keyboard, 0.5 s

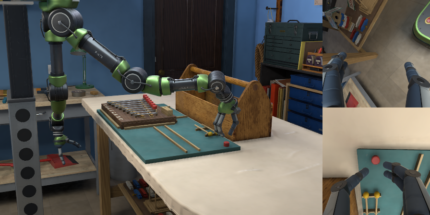R 281 501 1615, -5 100 -2, -88 -5 -47, 32, tips 0 -25 146, 12 24 147, -12 24 147. L -573 863 2320, 49 84 22, -52 49 -70, 126, tips 0 75 145, 12 -74 147, -12 -74 147. Base. Camera 1528, 0 23 97, 100 0 0

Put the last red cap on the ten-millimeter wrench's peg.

R> d2 f5 s3 e1
